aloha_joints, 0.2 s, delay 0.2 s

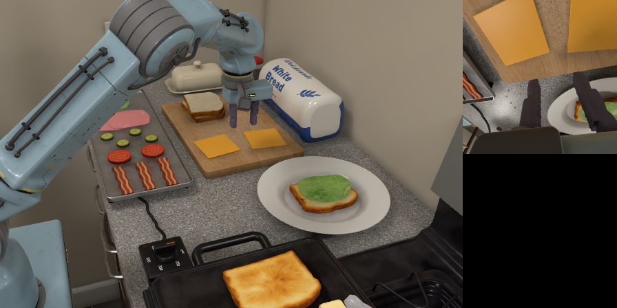R joints 3 45 47 82 -57 81 -66, 585 229 100, -2 -1 -100, 100 2 -2, 37. Torso joints 525. Base. Camera 226 -695 626, 30 80 -52, 94 -35 1
[0.055, 0.791, 0.818, 1.439, -0.987, 1.411, -1.147, 0.51, 0.525, 0.000, 0.000, 0.000]

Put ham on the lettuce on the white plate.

[-0.092, 0.790, 0.853, 1.470, -0.998, 1.416, -1.191, 0.51, 0.525, 0.000, 0.000, 0.000]
